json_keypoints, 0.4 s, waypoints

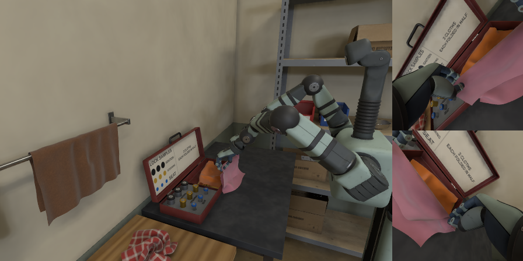R 567 -121 125, 3 0 -100, 100 2 3, 0, tips 13 28 104, 17 41 105, 4 40 105, -11 38 102. L 563 62 120, 3 0 -100, -100 -2 -3, 0, tips 14 -41 101, 18 -53 105, 4 -50 105, -11 -47 102. Base. Camera 252 991 616, 42 -86 -30, -90 -43 -2
{"right": {"points": [563.6, -120.9, 245.1, 556.6, -121.1, 124.9, 576.6, -120.6, 125.4], "thumb": [12.8, 28.4, 104.4], "index": [17.3, 40.5, 104.9], "middle": [3.6, 40.1, 105.2], "ring": [-10.9, 37.9, 101.7]}, "left": {"points": [559.1, 62.2, 239.6, 552.6, 61.8, 119.3, 572.6, 62.2, 119.9], "thumb": [14.2, -40.9, 100.5], "index": [18.0, -53.3, 104.8], "middle": [3.7, -49.8, 104.8], "ring": [-10.8, -46.8, 102.5]}, "base": [0.0, 0.0, 0.000]}

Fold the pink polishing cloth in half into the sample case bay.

{"right": {"points": [599.2, -121.0, 228.7, 588.7, -121.0, 108.8, 608.9, -120.7, 108.7], "thumb": [15.2, 50.8, 95.5], "index": [16.0, 27.2, 98.4], "middle": [4.1, 33.6, 101.6], "ring": [-10.9, 38.7, 101.7]}, "left": {"points": [591.8, 62.2, 223.2, 581.8, 62.3, 103.2, 602.4, 62.6, 103.2], "thumb": [14.9, -50.5, 96.1], "index": [17.3, -42.1, 100.8], "middle": [3.3, -44.7, 102.2], "ring": [-10.8, -47.6, 102.5]}, "base": [0.0, 0.2, 0.000]}
